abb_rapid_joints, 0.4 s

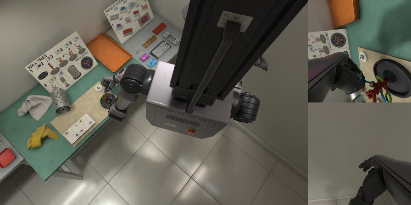R joints 23 9 79 -22 -77 55, 584 -423 273, 6 -1 -100, 56 -83 4, 96, tips 15 -12 123, 26 105 124, 5 106 125, -16 106 122, -40 102 103. L joints -13 17 80 -29 -86 32, 201 523 107, -75 35 -56, -59 -73 35, 0, tips 15 -38 124, 21 -52 126, 5 -44 66, -12 -42 59, -28 -39 53. Torso joints 694. Base. Camera -347 65 1432, 39 7 -92, 27 -96 4
T_ROB_R: MoveAbsJ [23.2,8.8,78.9,-22.3,-76.8,55.5], vmax, fine, tool0;
T_ROB_R: g_MoveTo 96.0;
T_ROB_R: Set_thumb [15.0,-12.0,123.1];
T_ROB_R: Set_index [25.9,105.4,124.4];
T_ROB_R: Set_middle [5.0,106.3,125.3];
T_ROB_R: Set_ring [-16.1,106.2,121.7];
T_ROB_R: Set_little [-39.7,102.0,103.2];
T_ROB_L: MoveAbsJ [-13.5,16.5,80.3,-29.3,-86.4,31.9], vmax, fine, tool0;
T_ROB_L: g_MoveTo 0.0;
T_ROB_L: Set_thumb [14.8,-38.2,124.1];
T_ROB_L: Set_index [20.8,-52.1,125.7];
T_ROB_L: Set_middle [5.0,-43.6,66.5];
T_ROB_L: Set_ring [-11.6,-41.8,58.6];
T_ROB_L: Set_little [-27.5,-39.4,53.4];
Set_torso [693.7];
Set_base [0.0,0.0,0.0];

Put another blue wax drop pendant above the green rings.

T_ROB_L: MoveAbsJ [-14.0,16.0,79.9,-29.7,-85.8,32.6], vmax, fine, tool0;
T_ROB_L: Set_thumb [17.1,-44.2,122.3];
T_ROB_L: Set_index [20.8,-45.2,123.1];
T_ROB_L: Set_middle [5.0,-43.7,66.4];
T_ROB_L: Set_ring [-11.5,-41.8,58.5];
T_ROB_L: Set_little [-27.3,-39.5,53.4];
